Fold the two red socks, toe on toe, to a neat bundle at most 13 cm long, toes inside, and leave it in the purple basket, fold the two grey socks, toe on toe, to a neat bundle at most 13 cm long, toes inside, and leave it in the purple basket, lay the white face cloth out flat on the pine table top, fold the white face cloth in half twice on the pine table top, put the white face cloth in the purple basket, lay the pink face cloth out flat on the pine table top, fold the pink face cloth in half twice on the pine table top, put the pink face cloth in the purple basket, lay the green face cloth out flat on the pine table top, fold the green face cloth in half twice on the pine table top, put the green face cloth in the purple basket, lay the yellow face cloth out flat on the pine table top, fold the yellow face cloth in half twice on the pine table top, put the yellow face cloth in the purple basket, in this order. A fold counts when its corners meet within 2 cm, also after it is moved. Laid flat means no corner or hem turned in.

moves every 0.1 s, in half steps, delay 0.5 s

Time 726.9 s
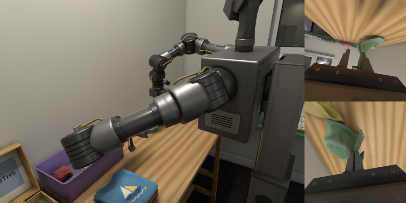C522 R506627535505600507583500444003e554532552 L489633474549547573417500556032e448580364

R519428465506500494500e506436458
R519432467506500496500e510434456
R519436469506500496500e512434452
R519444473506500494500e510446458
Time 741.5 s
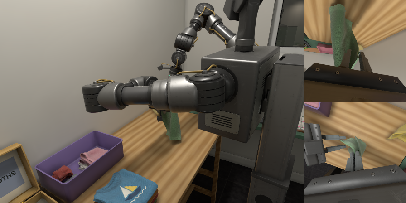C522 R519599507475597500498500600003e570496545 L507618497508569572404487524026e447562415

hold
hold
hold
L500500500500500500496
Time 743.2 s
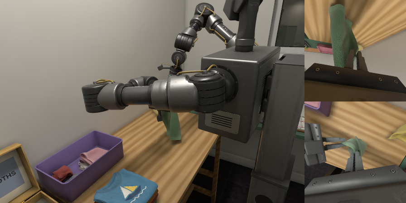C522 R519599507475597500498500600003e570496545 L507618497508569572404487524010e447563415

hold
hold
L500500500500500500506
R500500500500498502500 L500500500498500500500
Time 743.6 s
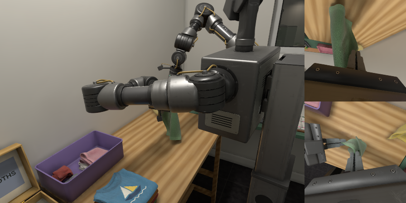C522 R519599507475597500498500600003e570496545 L507618497508569572404487524002e447563415

R498504500498488512500 L500496498490504502500
R498508500493478520500 L498490498484510501500e499450516
R498512504493472524500 L496486498478514499500e499438514
R498516506493472526500 L494484498478514499500e500444510
R496520504493472526500 L492480496478514499500
R496518502491472526500 L490474494478514499500
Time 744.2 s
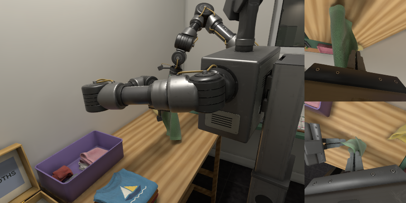C522 R518599507473596499497500600003e570496545 L507618497508570571404487524003e447562415

R496520502491472526500 L490476494478514499500
R498518504493472526500 L490476494478514499500
R498516504493472526500 L492474494478514501500
R494514500493470526500 L492474492478514501500
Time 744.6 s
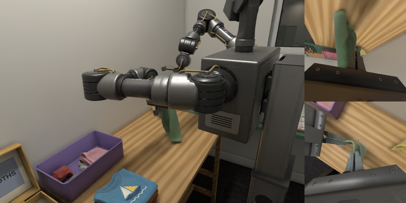C522 R518602508459591489479502598003e576504555 L506615496514579560406491534003e448552417

R488510494487470524500 L488474490476510507500
R482506487483470523500e543568528 L486472488474508513500
R479504481481468521500e527562519 L487470486471506517500
R477502477481468521500e516560513 L489470486471506517500e545420542
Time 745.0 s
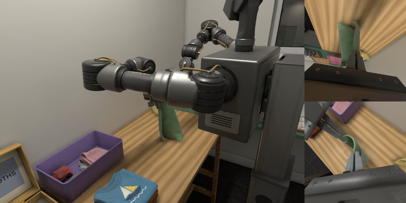C522 R517606508448582476461502592003e586518567 L504610495519587546410497544003e449543419

R475502475481468521500e506560508 L487470484471506517500e553412540
R473502475481468523500e498554504 L485468483471508519500e559410538
R477502479481468523500 L485468483471508519500e565416538
R481504483481472521510 L485470483471506517500e569422537
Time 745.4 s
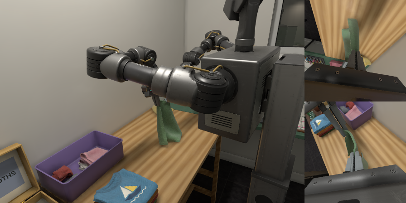C522 R514608507442570458443502582003e596532575 L502605493517594529413500550003e452533424

R486506489486480513500 L487474486471502517500e571432537
R492508494490488508523 L489478486473500517500e575440537
R494510498494494506500 L489480486475500517500e577448537
R498514502494496504510 L489480484475502517500e577456535
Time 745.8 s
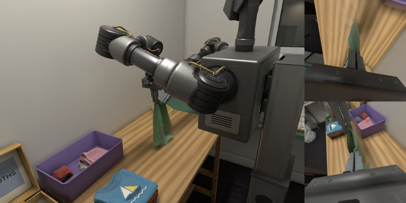C522 R509608502445555438426502567003e597543577 L499599490506599510416500554003e462517432

R505522514 L489480486477502515500e567468532
R515534531498500500503 L490482488480500513500e559478530
R524542543 L492482490482500513500e559480526
R528546547500500500500 L492482490482500513500e565478526
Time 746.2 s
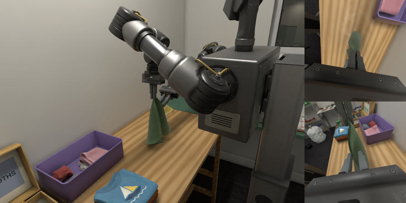C522 R507610501449545426418500557025e595551577 L497594487495599491417500555003e475503439

R528548545 L494482490482500513500e563484526
R523548537 L496486490484500511500e553494526
R513552522 L496496494490500508500
R504550508500500500503 L496504498
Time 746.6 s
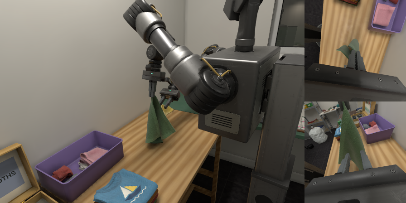C522 R508615504449542425417501556032e597555577 L494590484485596477417500555003e489496445

R500552502 L496510498498500500500
R500550500 L498512498
R502544500 L500512500
R502536500 L502510500
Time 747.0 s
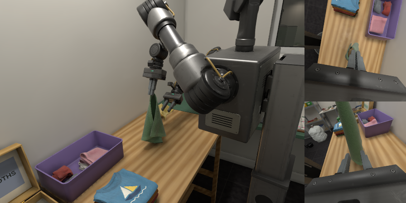C522 R514624513449542425417500556032e602559578 L494587482477591466417500555003e500493450

R502520500
R500508500
hold
hold
